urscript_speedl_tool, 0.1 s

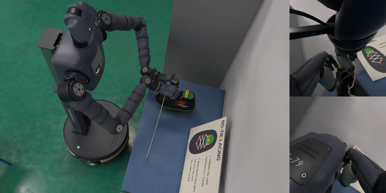R 247 1495 837, 51 85 -14, 83 -53 -17, 0, tips 16 39 106, 19 52 108, 7 45 62, -10 43 56, -22 42 51. L 243 1482 872, 66 52 -54, -58 81 7, 4, tips 18 -33 106, 18 -61 108, 6 -43 74, -9 -40 65, -22 -39 59. Base. Camera 1637, 3 87 49, 100 -4 0

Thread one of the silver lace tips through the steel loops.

speedl(in_tool([-0.064, 0.014, -0.034, 0.07, -0.43, -0.13]), a=5) # right
rq_move(255) # right
set_thumb([0.000, 0.000, 0.000]) # right
set_index([0.000, 0.000, 0.000]) # right
set_middle([0.000, 0.000, 0.000]) # right
set_ring([0.000, 0.000, 0.000]) # right
set_little([0.000, 0.000, 0.000]) # right
speedl(in_tool([0.064, -0.003, 0.023, -0.03, 0.34, -0.32]), a=5) # left
rq_move(243) # left
set_thumb([0.000, 0.000, 0.000]) # left
set_index([0.000, 0.000, 0.000]) # left
set_middle([0.000, 0.000, 0.000]) # left
set_ring([0.000, 0.000, 0.000]) # left
set_little([0.000, 0.000, 0.000]) # left
set_base([0.000, 0.000, 0.00])
